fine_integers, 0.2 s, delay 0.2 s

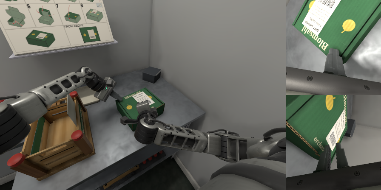R 439 -198 109, 80 -40 -45, 53 11 84, 13. L 561 -95 101, -7 -60 -80, -51 71 -48, 0. Base. Head -24 41. Camera 117 -34 504, 68 -31 -66, -41 -91 0
43857,-19844,10918,15549,13730,4726,1307,56102,-9459,10052,7077,-26837,8589,0,0,0,0,-4214,7225

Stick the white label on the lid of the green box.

43035,-20010,11085,15540,13710,4720,1307,56100,-9446,9983,7083,-26843,8569,1,2,0,5,-4214,7224
